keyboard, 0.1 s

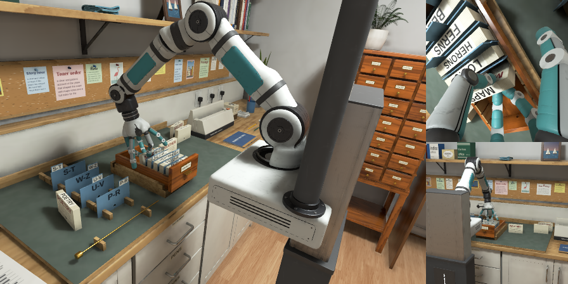R -220 479 955, 33 94 1, -81 28 51, 16, tips 0 -16 146, 90 -29 145, 8 13 145, -8 13 145, -89 -29 145. Base. Camera 1410, 4 39 92, 99 -10 0

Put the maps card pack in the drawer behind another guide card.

> x15
